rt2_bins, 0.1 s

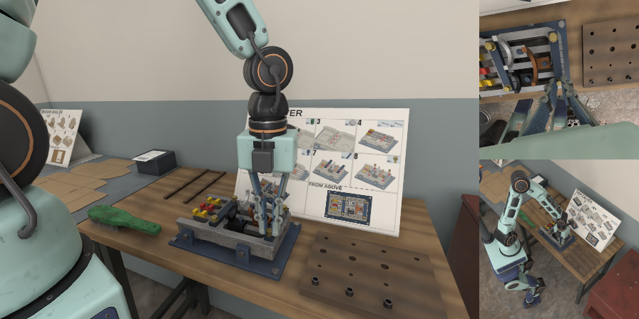R 379 -73 78, 0 0 -100, 40 -92 0, 12. Base. Camera 53 -311 360, 68 64 -34, 67 -74 -6

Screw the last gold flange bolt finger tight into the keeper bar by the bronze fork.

0 128 128 128 128 128 101 255 128 128 128
